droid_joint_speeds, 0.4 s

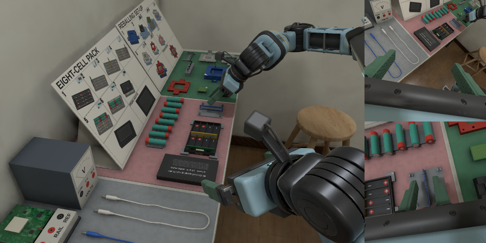R joints 100 51 -73 119 -137 80 67, 578 -228 51, 61 -1 -79, 0 -100 0, 29. L joints 56 73 12 116 -67 80 -15, 460 350 272, 45 -67 -59, -79 -61 9, 110. Torso joints 320. Base. Camera 468 725 634, 18 -79 -58, -98 -21 -2

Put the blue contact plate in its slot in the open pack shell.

[-0.02, -0.02, -0.01, -0.01, -0.03, -0.01, 0.01, 0.73, 0.00, 0.00, 0.00, 0.00, 0.00, 0.00, 0.00, 0.00, 0.000, 0.000, 0.000, 0.000]
